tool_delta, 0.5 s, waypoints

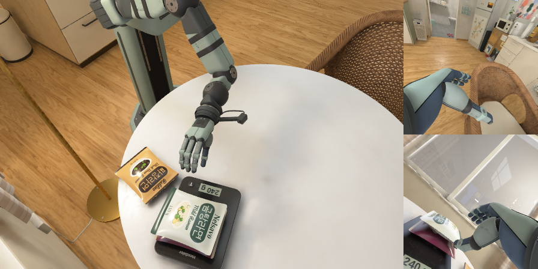R -52 584 349, -17 67 -72, -32 -73 -61, 58, tips 12 4 105, 18 75 105, 3 75 106, -10 75 102. L 372 505 1061, 55 51 -66, -65 -23 -72, 81, tips 13 10 103, 18 -89 104, 3 -89 105, -11 -90 102. Camera 1449, -6 80 60, 100 7 0

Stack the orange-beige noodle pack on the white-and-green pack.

R413498509537506521514t501492500i500508500m500508500r500508500 L500501500
